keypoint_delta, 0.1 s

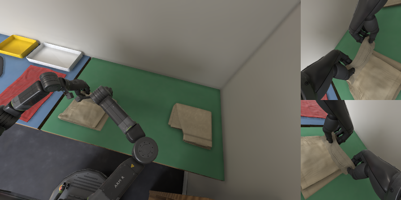R -199 727 444, 1 100 -1, -23 1 97, 0, tips 16 44 122, 20 59 125, 4 58 125, -13 53 122, -27 55 109. L -319 727 473, -1 100 -1, -65 -2 -76, 2, tips 17 -43 122, 22 -60 126, 4 -59 125, -13 -53 121, -27 -54 109. Base. Camera 885, 9 84 54, 99 -11 0

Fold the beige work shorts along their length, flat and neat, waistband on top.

R500500500t501514494i500487495m500495497r500500500l500500500 L500500500502500504496500497t501485494i499516494m500507497r500500501l500499500 B476501500
